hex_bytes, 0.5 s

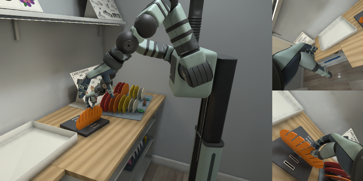R -255 469 1073, -7 100 5, -87 -9 49, 12, tips 13 27 104, 20 51 105, 6 52 105, -8 34 54. L -121 223 613, 0 100 0, 100 0 -2, 81, tips 13 10 103, 18 -89 104, 3 -89 105, -11 -90 102. Base. Camera 607, 1 31 95, 100 -4 0

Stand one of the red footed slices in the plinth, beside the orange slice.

4C292165781981D73AD8F7F38037FF8008008008008008008008008007FF801800800800800000800800800800800800800800800800800800800800800
